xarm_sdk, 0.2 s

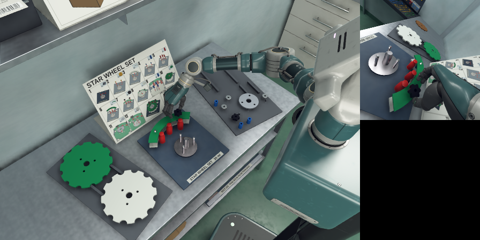R 556 -201 868, 3 4 -100, 31 95 5, 44, tips 12 16 124, 24 76 126, 6 75 126, -10 40 66, -22 39 59. Base. Camera 147 420 1812, 31 -50 -80, -85 -53 1
arm.set_servo_cartesian([555.8, -200.6, 867.6, 177.1, 0.7, 161.9])
arm.set_gripper_position(391)
arm.move_thumb(11.8, 16.2, 124.4)
arm.move_index(24.2, 75.6, 125.9)
arm.move_middle(6.4, 75.1, 125.5)
arm.move_ring(-10.1, 40.2, 66.1)
arm.move_little(-21.5, 38.9, 59.5)
base.move(0.0, 0.0, 0.0)

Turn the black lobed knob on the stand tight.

arm.set_servo_cartesian([540.5, -189.6, 867.0, 177.0, 0.5, 161.9])
arm.set_gripper_position(285)
arm.move_thumb(16.0, 18.7, 124.4)
arm.move_index(24.2, 75.4, 125.9)
arm.move_middle(6.4, 75.9, 125.5)
arm.move_ring(-10.1, 40.2, 66.3)
arm.move_little(-21.0, 38.9, 58.9)
base.move(0.0, -0.1, 0.0)
